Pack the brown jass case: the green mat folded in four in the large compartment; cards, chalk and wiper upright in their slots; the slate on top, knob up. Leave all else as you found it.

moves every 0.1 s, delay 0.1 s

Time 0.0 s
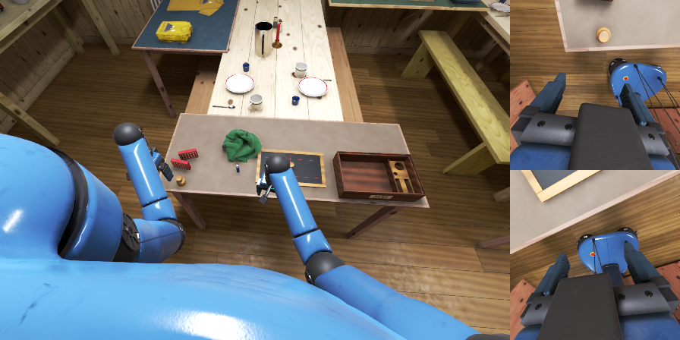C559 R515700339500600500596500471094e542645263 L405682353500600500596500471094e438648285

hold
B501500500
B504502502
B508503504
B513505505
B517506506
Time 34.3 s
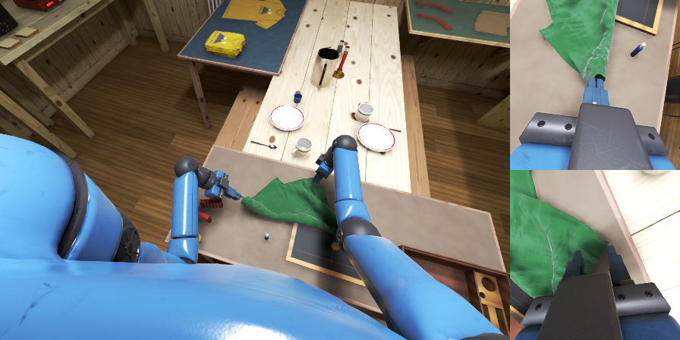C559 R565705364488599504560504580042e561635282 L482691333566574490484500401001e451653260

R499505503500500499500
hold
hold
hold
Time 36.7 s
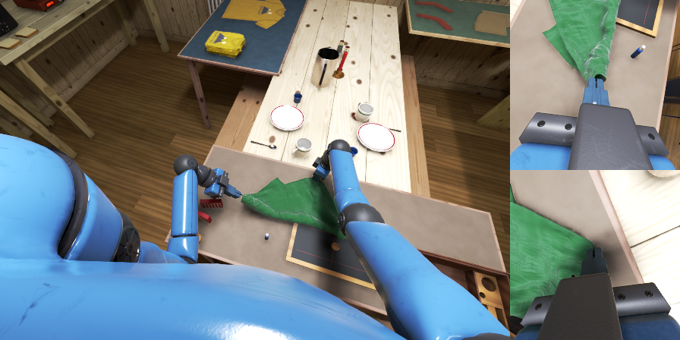C559 R566713366488599505557503582002e562629289 L482688335566574490486500401001e450653261

R503453499505501506500 L504467515500496500500
R504450499506501507500 L504466517500495500500
R504450499506502507500 L506465520501495500500
R505451500505502508500 L507465523501496500500
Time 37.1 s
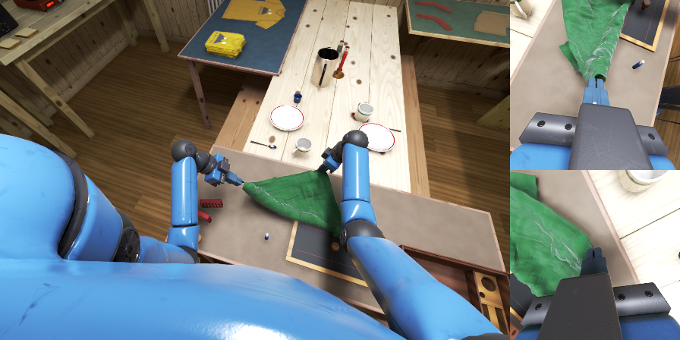C559 R568692366479597514558501582002e564635281 L484674342566575495492500400001e450652268

R507452500506501508500 L507467527502496500500
R509453500506501508500 L508468530502495500500
R509455499506502508500 L509469531502495499500
R509457499506502508500 L509471533501495499500
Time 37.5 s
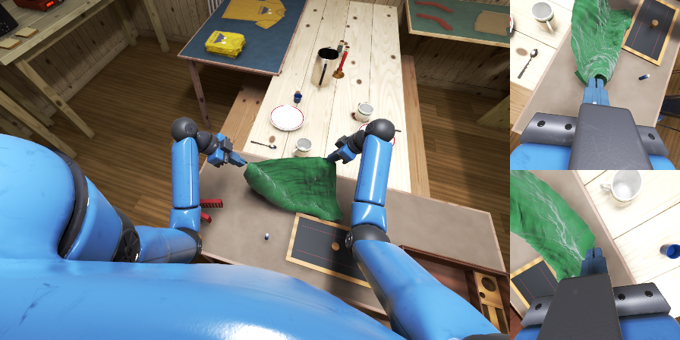C559 R571672366468592523560501580002e567637278 L488659354566575501499503400001e450651279

R510460498506501507500 L509473535500495500500
R511462498506501507500 L510474536499495500500
R511463499506502508500 L510475537498496500500
R511463499506502508500 L510475537498496500500
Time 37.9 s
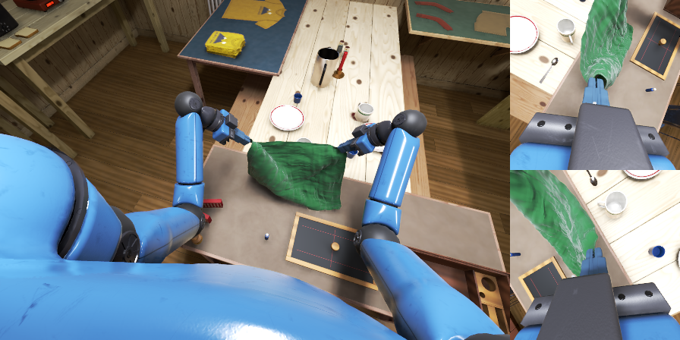C559 R575654365459586532562500579002e572636278 L492648370567574506506502400001e451645295

R511464499506501507500 L510475536499495500500
R511465498506501507500 L510475535500495500500
R510468498505502506500 L508478530500496500500
R507476499504501505500 L506484523500496499500
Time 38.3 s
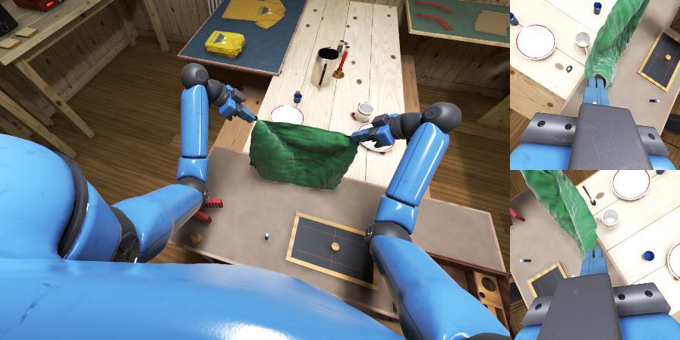C559 R580639365451578540564500577002e578633279 L496637385566575508513500401001e453637311

R503486499503500503500 L503490514
R501494499
L500499501
hold
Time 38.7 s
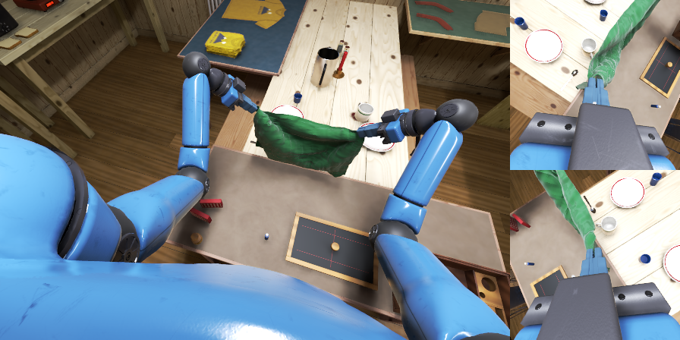C559 R582634365449574543564500577002e580632279 L497634391566574510515499401001e454632317

R500500500
hold
hold
hold
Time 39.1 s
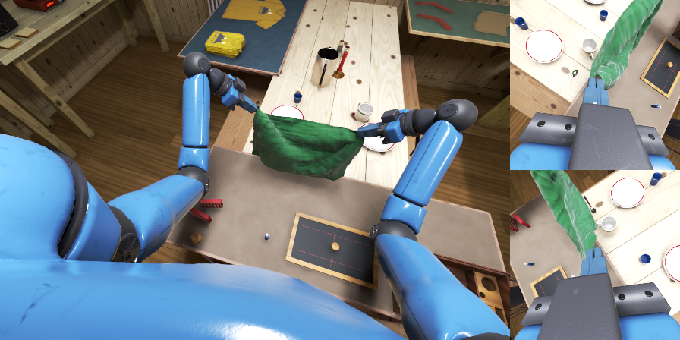C559 R582634365449574543564500577002e580632279 L498634391566574510515500401001e454632317

hold
hold
hold
hold
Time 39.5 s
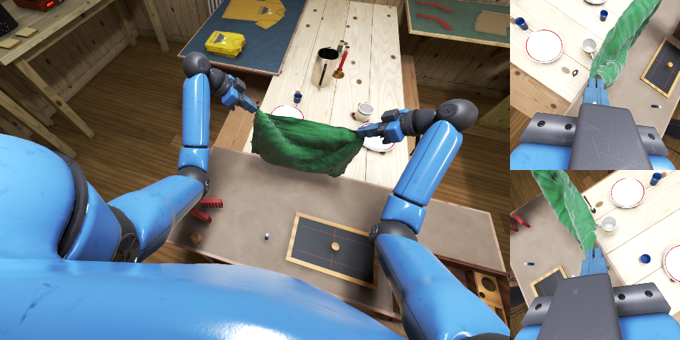C559 R582634365449574543564500577002e580632279 L498634391566574510515500401001e454632317

hold
hold
hold
hold
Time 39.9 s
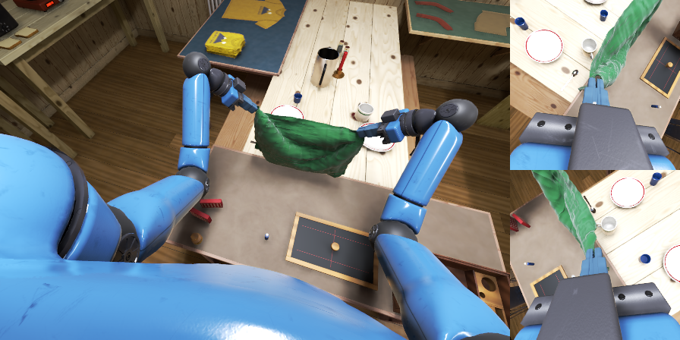C559 R582634365449574543564500577002e580632279 L498634391566574510515500401001e454632317

hold
hold
hold
hold
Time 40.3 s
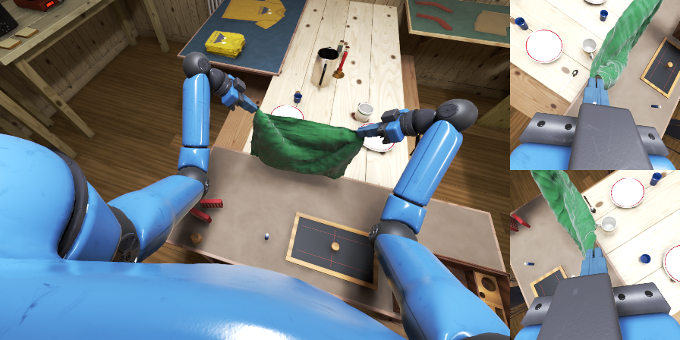C559 R582634365449574543564500577002e580632279 L498634391566574510515500401001e454632317

hold
hold
hold
hold
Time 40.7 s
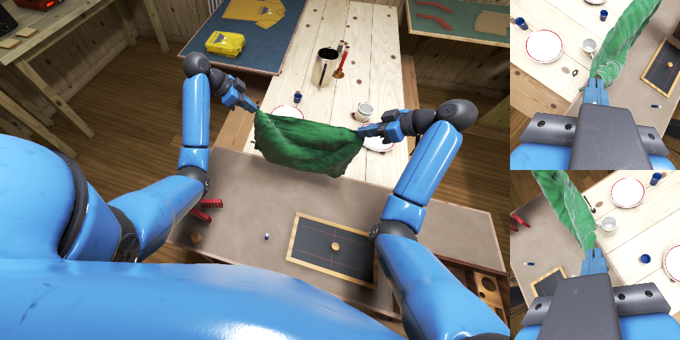C559 R582634365449574543564500577002e580632279 L498634391566574510515500401001e454632317

hold
hold
hold
hold
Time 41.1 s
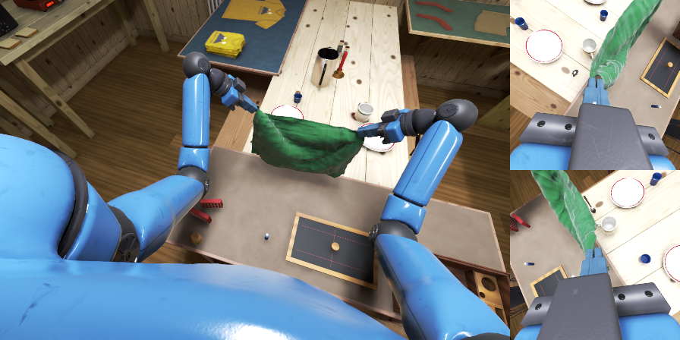C559 R582634365449574543564500577002e580632279 L498634391566574510515500401001e454632317

hold
hold
hold
hold
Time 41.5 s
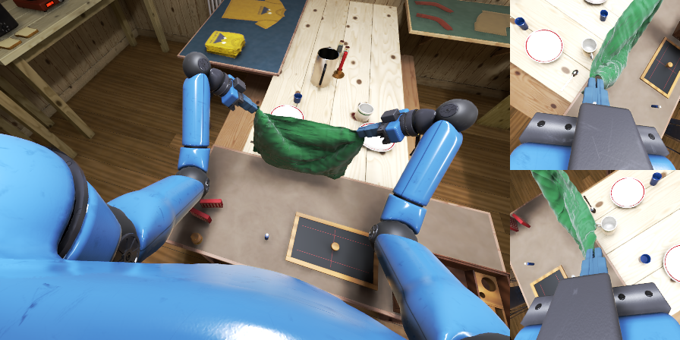C559 R582634365449574543564500577002e580632279 L498634391566574510515500401001e454632317

hold
hold
hold
hold
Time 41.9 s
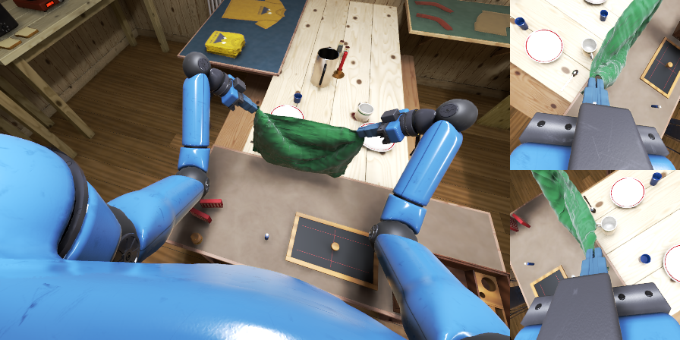C559 R582634365449574543564500577002e580632279 L498634391566574510515500401001e454632317

hold
hold
hold
hold
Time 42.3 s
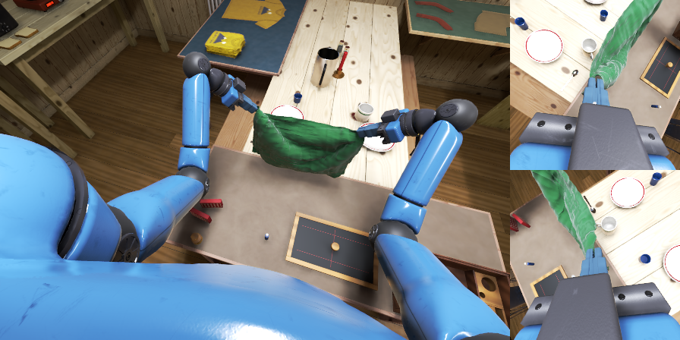C559 R582634365449574543564500577002e580632279 L498634391566574510515500401001e454632317

hold
hold
hold
R502507496500499500500 L496507497500501501500
R503516491500498500500 L493516493500503501500
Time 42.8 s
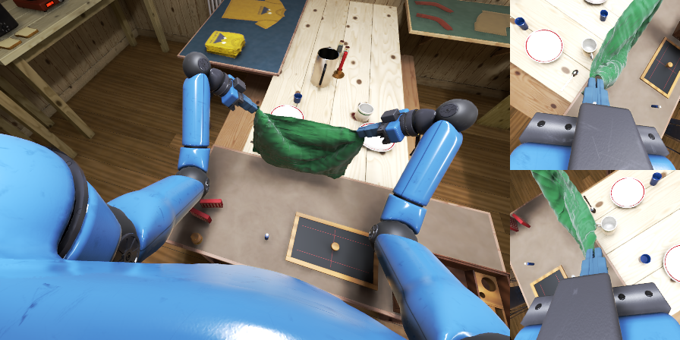C559 R582634365449574543564500577002e580632279 L497634391566574510515500401001e454632317

R500524483500497500500 L490524485500503500500
R497528474500497500500 L487528477501503499500
R493528466500498500500 L486528469
R490527463500498500500 L488527464500501500500
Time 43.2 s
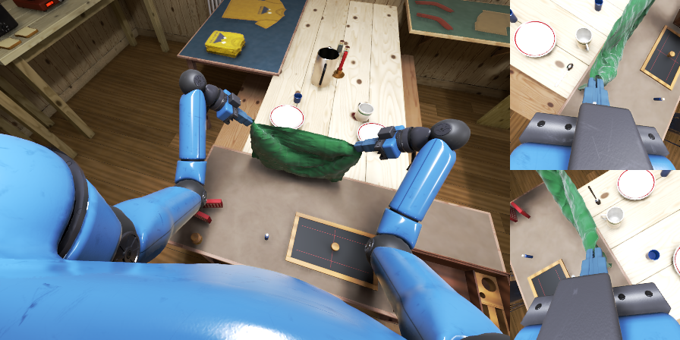C559 R581645356447574541561500579002e578637272 L492645383567574508511500401001e452638309

R489528463500497500500 L489528463500503500500
R489531465500496500500 L489531465500505500500
R490534468500494500500 L490534468499506501500
R490535470499493500500 L491535469499507501500
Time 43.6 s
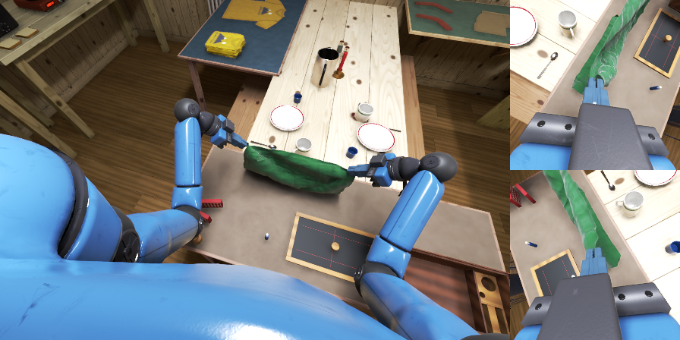C559 R577658340445574538557499582002e571646258 L488658368567574504506501400001e450646294

R490535470499493500500 L491535469500508500500
R491533469499493499500 L490533469500507501500
R491529469499494498500 L490528469500506502500
R491525469499496498500 L491525469500505502500
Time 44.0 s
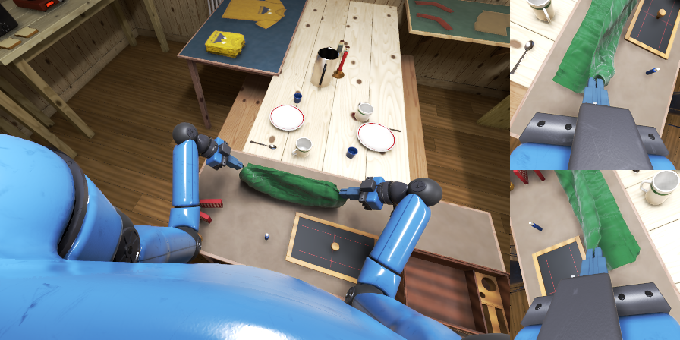C559 R573673327442575532548500588002e565650245 L484673354566575497495500400001e449650280

R491523470499497498500 L491524470500505502500
R491522469499497498500 L490523470500505503500
R490522469499498498500 L490522469500504503500
R491521471499498498500 L491520470500503502500
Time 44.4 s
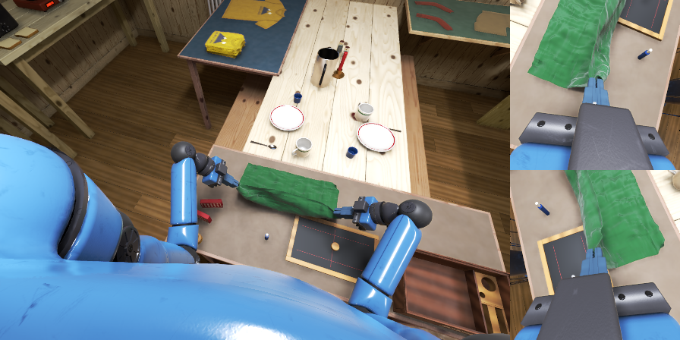C559 R569683313443577528544500590002e558652234 L479684341563577493488500401001e450652268

R493516476499498498500 L492516476500503502500
R495512483499499498500 L494512483500503502500
R497507492 L498506491
R499502498 L500502498
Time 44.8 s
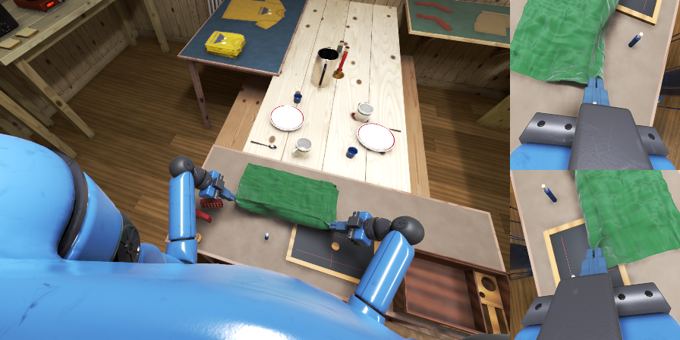C559 R566690304444579526543500590002e551653226 L477690331561579490484500401001e451653259

hold
hold
hold
hold
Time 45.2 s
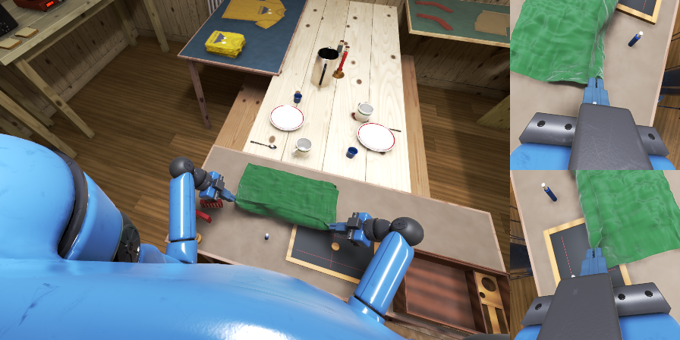C559 R566690304445579526543500590002e551652225 L477690331561579490484500401001e451653258

R503497507499503499500 L502497507500497502500
R507494516498506497500 L506494516500493503500
R512491526497510495500 L510491526500490505500
R515490533496513494500 L512490532500487507500
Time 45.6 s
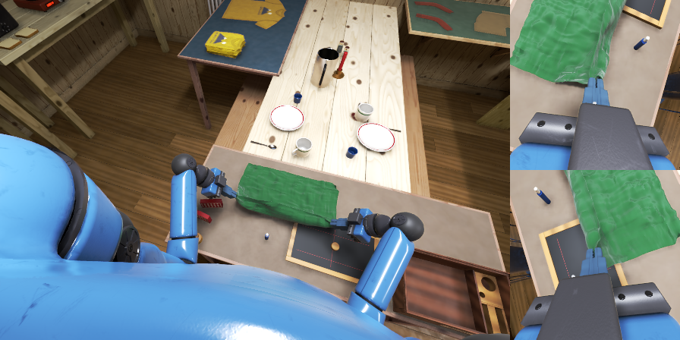C559 R568689309449581528548500588002e552653227 L478689336559581494491499400001e451653260

R515493535495514493500 L512493535500486509500
R515497535495513493500 L512497535500486510500
R514502534494513492500 L511502534499487510500
R513507533492512491500 L510507533498488511500
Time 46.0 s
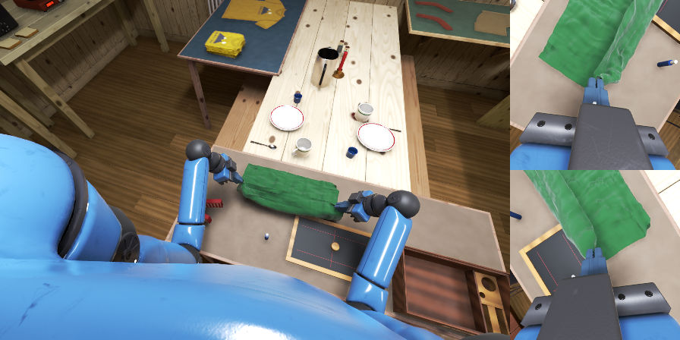C559 R574686324463588530565501576002e558652236 L484686351547588505512499401001e451652269

R511512531491511491500 L509512532498488512500
R511515531491511491500 L508516531498489512500
R510518530491510491500 L508518530497490513500
R509519528491509491500 L507519529496490513500
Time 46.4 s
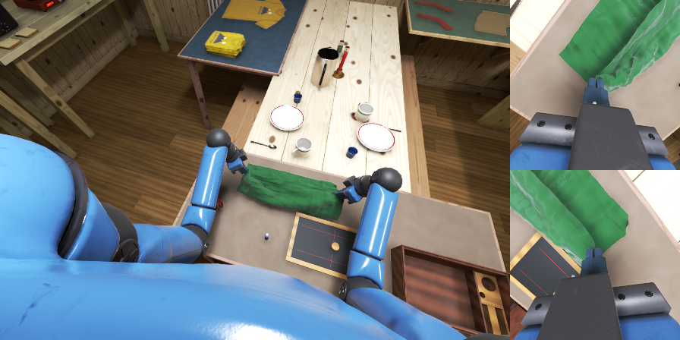C559 R579692338480596522577501564002e562650249 L488692365529595507529499404001e454650281

R508520524491508492500 L506520525496491511500
R507521521492507494500 L506521521496493509500
R506522517494506495500 L505522517495494507500
R504522514494505495500 L504521514495495505500
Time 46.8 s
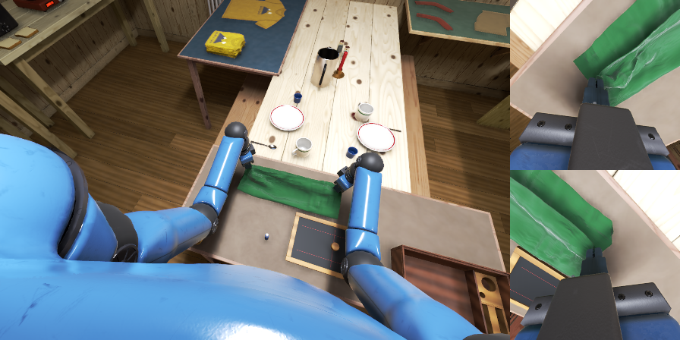C559 R582702348492599511584501555002e564645264 L491702375513599503541497409001e460645295

R504522512494504496500 L503522512495496505500
R503521512495504497500 L504522511495497504500
R503519510496503497500 L503519509495497504500
R502515507497502498524 L502515507496498503525
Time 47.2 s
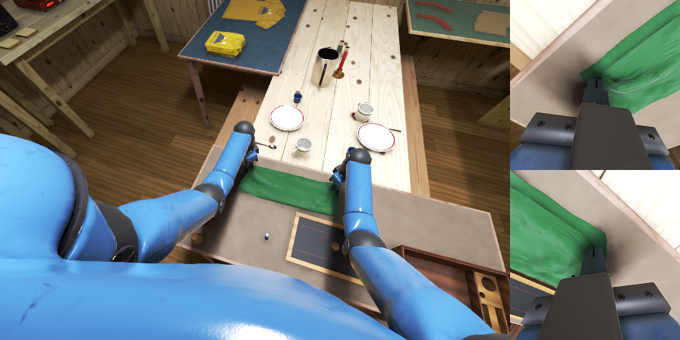C559 R584712354498600502587500549002e566639275 L492712381506600495546493412001e465638307

R502508504 L501508504
R502502502500501499500 L499502502
R506499503 L496500505500499500500
R509498504500500500500 L494498509
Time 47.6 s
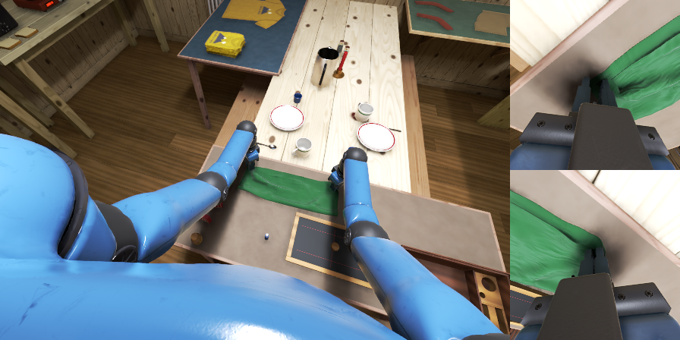C559 R585715355500600500588500548013e566635280 L492715383504600492547491412025e467633314

R512498506 L494498512
R513498507 L494498512
R511492505502502501500 L494492510502499499500
R508485501504503501500 L493485505503498498500
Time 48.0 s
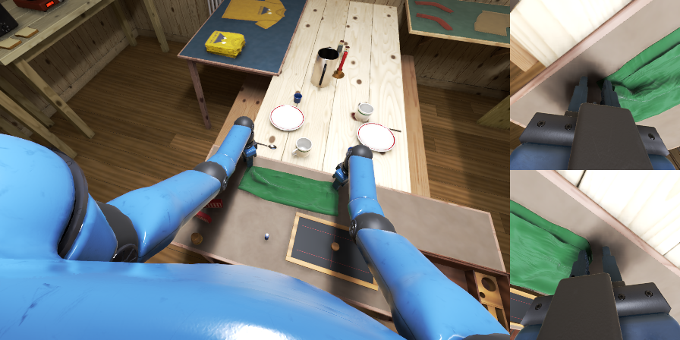C559 R590714358500600500588500548026e569632284 L490714388504600493548491413026e467629319

R503475495505505502500 L494476499505496496500
R500467492507506503500 L496467494507494495500
R499463491508507504500 L496463492508493495500
R499462490508507504500 L495462492509493494500
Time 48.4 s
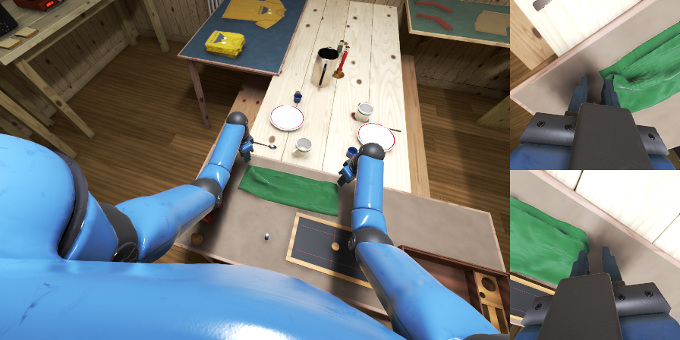C559 R592702356497599509591499541026e569637277 L487702388511599502554496416026e463636311

R499469492507506503500 L496469493507494495500
R499478495505505502500 L498478495504496497500
R500488497503503502500 L499487498502498498500
hold
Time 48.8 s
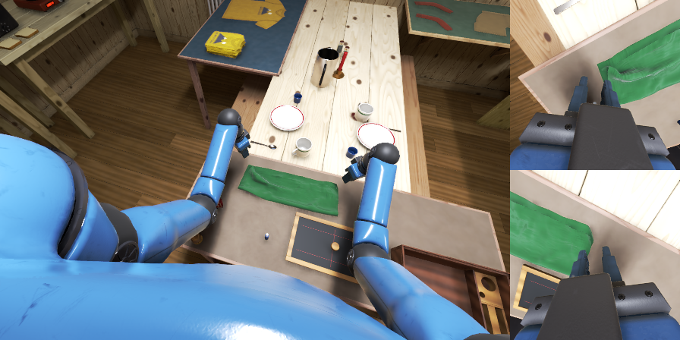C559 R592690354494598520595499533026e568642268 L486690385516598512560500420026e459643301

R500500500
hold
R499499500500500500536 L500500500500500500524
R493502500499502500500 L495499497500497500500
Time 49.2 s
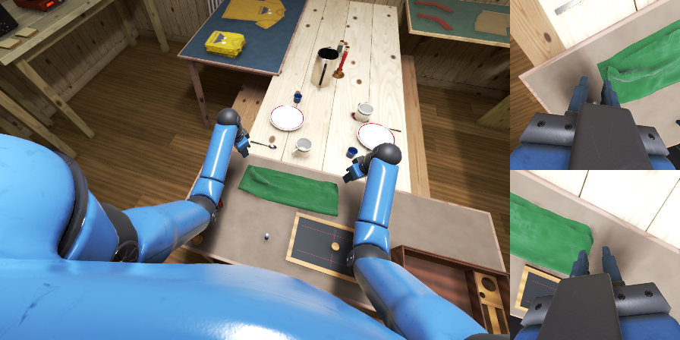C559 R591690353493598520595500532026e568643267 L486690385517598512560500420026e459643300

R484505500498505500500 L489497494500494500500
R471510500497509500500 L479496489500488500500
R459513500496512499500 L470495483500483500500
R453515500495514499500 L463494479500479500500
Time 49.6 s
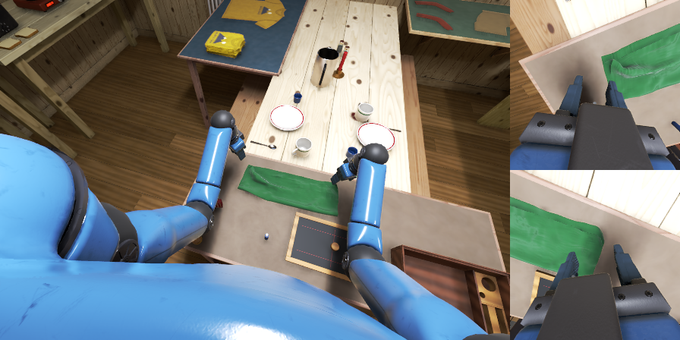C559 R582693353495598517597501523062e565643267 L479688381515598514570500429049e457645296

R451516500494515500500 L457493477500476500500
R450517500494515500500 L455493476499475500500
R450517501495516500500 L455493475499474500500
R450517501495516500500 L455493475500474500500
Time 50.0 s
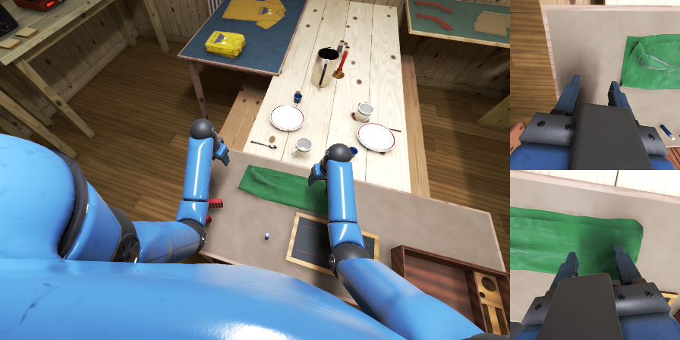C559 R561700354499600509600501500062e557643268 L461685371509598518591499459050e452649285

R451516500495515501500 L455493475500475500500
R457516500495513501500 L455493475499475500500
R466516500496511500500 L455493475499474501500
R478517500498507500500 L455493475499474501500
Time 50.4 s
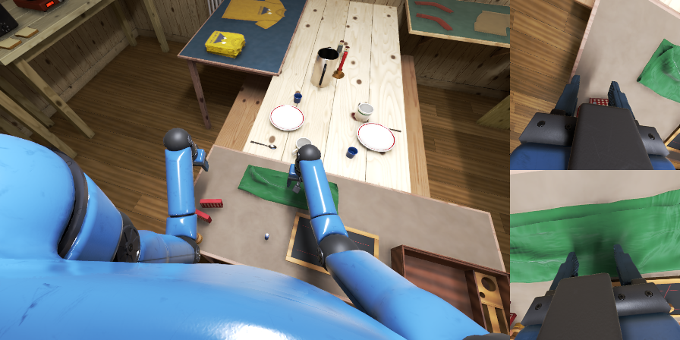C559 R541708354500600501598500479062e550641273 L441682360502598520600499497050e449652274

R489518500499503501500 L456493475499475500500
R496517500500501501500 L456492474499475500500
R499515500 L455492474499475501500
R500510500 L459493477499477501500
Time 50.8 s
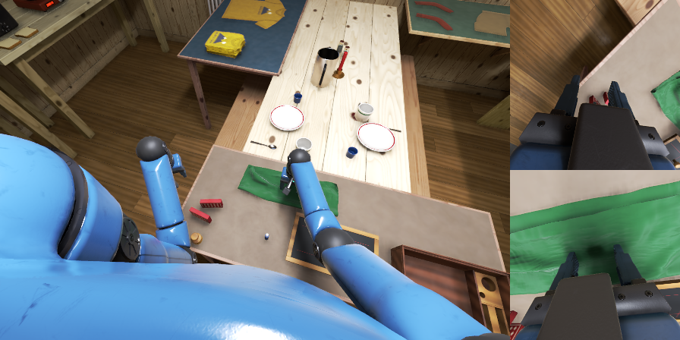C559 R536716354500600500596500474062e547639277 L421679349495598519594499535050e448652268

L465495480500480500500
L474497486500485500500
L482498492499490501500
L491498497499495501500
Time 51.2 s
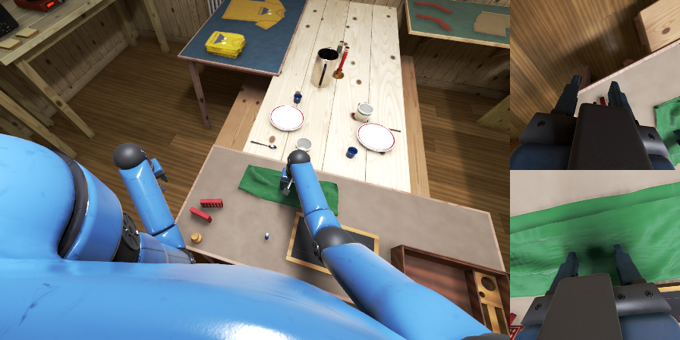C559 R536716355500600500596500474062e547638278 L408677341490598517581498559050e447652267

hold
L500500501
L500500501500500500500
hold
R500504499
R500503499500500500490
R500503499500500500490
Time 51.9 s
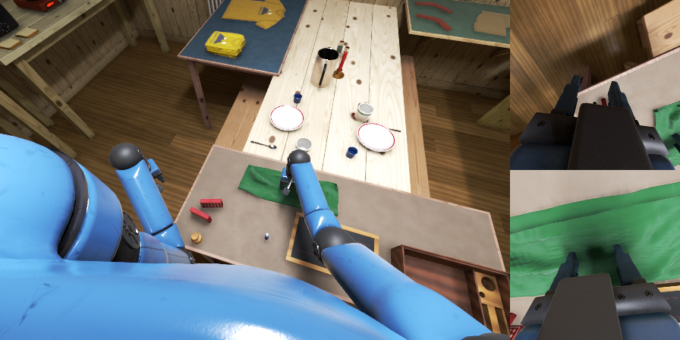C559 R536716354500600500596500474062e547638278 L406676340489598516579499561050e447652267

R500503499499500500490
hold
R501503499500500500490
R501503499500500500490
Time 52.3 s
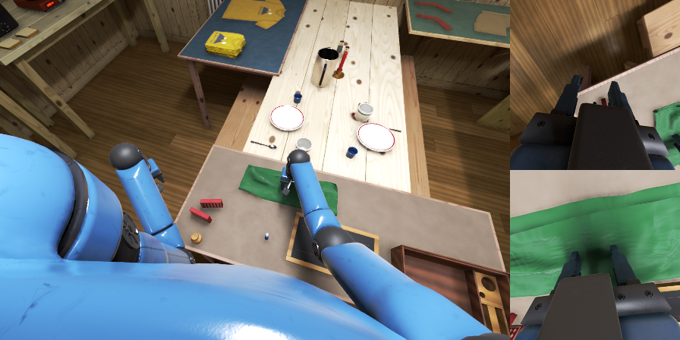C559 R536716354500600500596500473052e547638278 L406676340489598516579499561050e447652267

R501503498500500500490
R501503499500500500490
R501503499499500500490
R501503499499500500490
